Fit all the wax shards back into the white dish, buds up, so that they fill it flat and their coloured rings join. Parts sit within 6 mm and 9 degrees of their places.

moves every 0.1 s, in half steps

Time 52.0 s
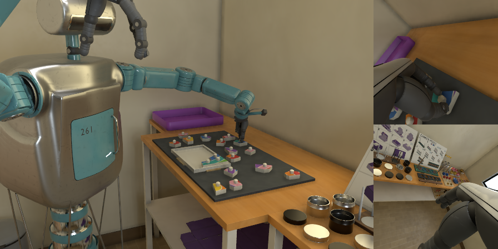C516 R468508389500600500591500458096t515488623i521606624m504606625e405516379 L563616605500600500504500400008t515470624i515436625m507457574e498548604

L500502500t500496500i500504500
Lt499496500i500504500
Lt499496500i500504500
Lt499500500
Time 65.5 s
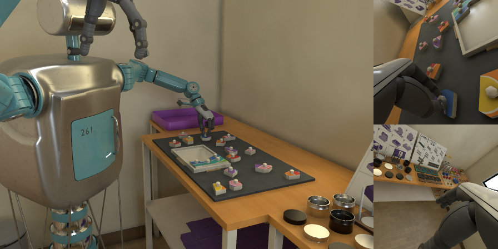C516 R468508389500600500591500458096t515488623i521606624m504606625e405516379 L524615624500600501427500568001t515465624i516442625m506456569e443542633

L501466498500498500500
L505462488500492500500
L514462474500486500500m500500497
L530464449500470502500
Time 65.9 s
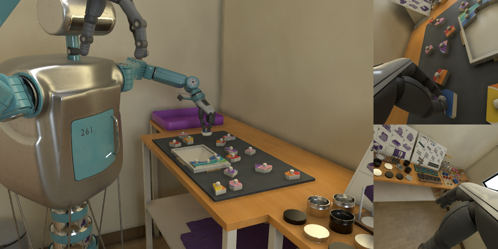C516 R468508389500600500591500458096t515488623i521606624m504606625e405516379 L525608622500600501423500564001t515465624i516442625m507456566e441538633

L541470425500456500500
L539482418500452498500m500499498
L528492423498456499500
L520498427498460500500e535478493
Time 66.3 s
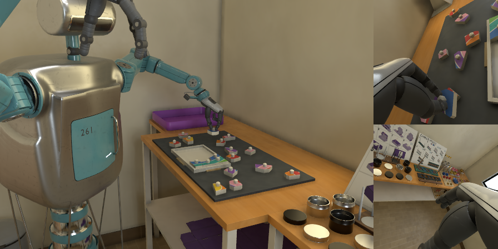C516 R468508389500600500591500458096t515488623i521606624m504606625e405516379 L533604606500600501407499537002t515465624i516442625m507455563e446529632

L518502427498460500500e532514498
L515502422498452499500e535546499
L509500415500446498500e547552496
L503498406501440498500e573540485
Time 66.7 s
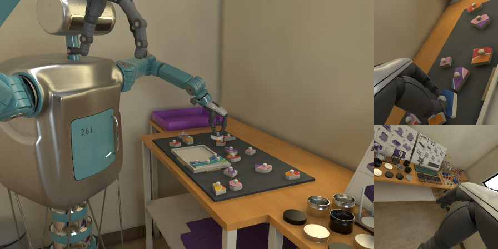C516 R468508389500600500591500458096t515488623i521606624m504606625e405516379 L535604590499600500400499506002t515465624i516442625m507455563e454535632

L491498395500434498500e602534470
L476500384500428498500
L459500382500424500500
L444502388500426500500
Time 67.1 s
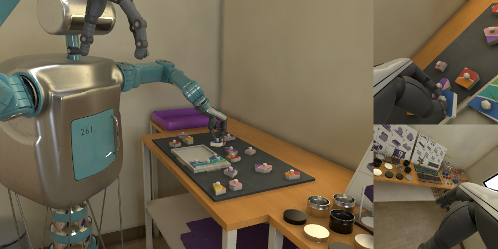C516 R468508389500600500591500458096t515488623i521606624m504606625e405516379 L531604566500600500410500457002t515465624i516442625m507455563e479542622

L435506399500432500500
L440512420502446500500e597534395
L455520447502464501500e563520422
L475524474500480502500e532508455
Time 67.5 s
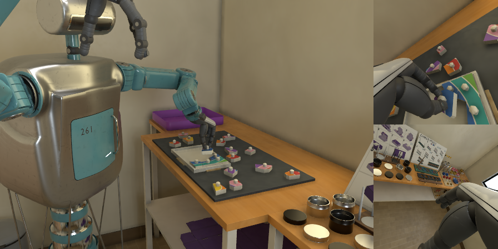C516 R468508389500600500591500458096t515488623i521606624m504606625e405516379 L519606549501600500432501426002t515465624i516442625m507455563e499549602

L490528492e512506481
L498524499
L500512500500500502500
hold
